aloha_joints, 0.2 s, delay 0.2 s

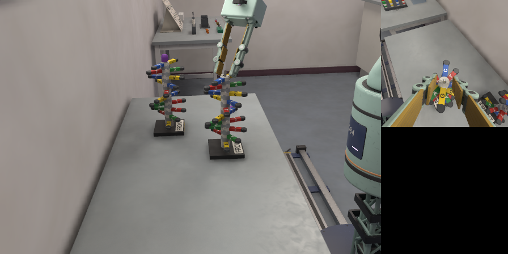R joints 28 20 140 69 35 36, 559 -71 301, 33 44 -84, 80 -60 0, 44. Torso joints 149. Camera 679 1141 645, 1 -91 -41, -100 1 -4
[0.482, 0.354, 2.438, 1.209, 0.614, 0.622, 0.25, 0.149]

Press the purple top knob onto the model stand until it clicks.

[0.609, 0.323, 2.382, 0.974, 0.685, 0.733, 0.25, 0.149]
